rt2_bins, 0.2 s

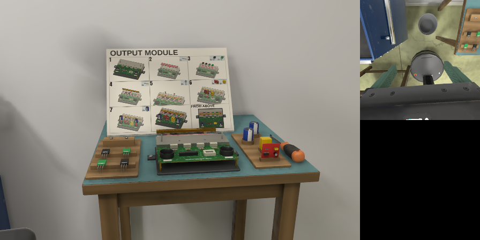R 501 74 309, 0 0 -100, 0 -100 0, 110. Base. Camera -262 -261 360, 94 -18 -30, -19 -98 0

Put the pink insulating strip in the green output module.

0 129 127 128 128 128 128 0 148 105 128
